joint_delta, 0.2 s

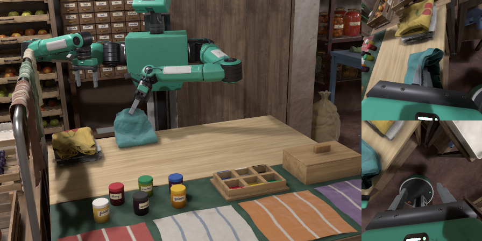R joints 113 73 -91 131 -71 101 -100, 395 -323 999, -1 -1 -100, -34 -94 1, 80. L joints 86 17 -93 118 39 -71 26, 532 -109 894, 60 -42 -68, -80 -24 -56, 3. Torso joints 520. Base. Camera 2347 123 1462, -95 -1 -32, 1 100 -4

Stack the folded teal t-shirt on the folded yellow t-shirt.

L502506507492523511489497 B500500500
